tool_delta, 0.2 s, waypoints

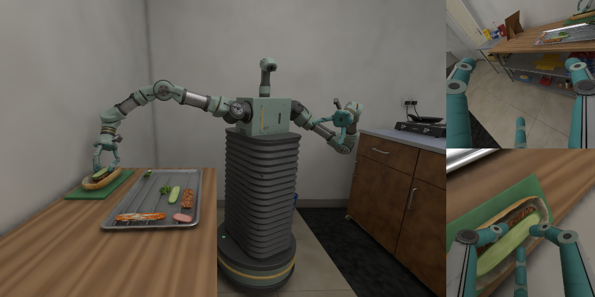R -518 310 870, 2 84 -55, -85 -27 -45, 40, tips 0 -30 146, 21 12 144, -26 16 147. L 489 134 946, -71 27 -65, -69 -12 71, 142, tips 0 82 147, 71 -41 147, -71 -41 147. Base. Camera 389, 0 24 97, 100 -1 0

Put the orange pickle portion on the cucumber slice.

R500500499500500500507t500498500i505503501m499500500 L500500500500500500500 B500500500
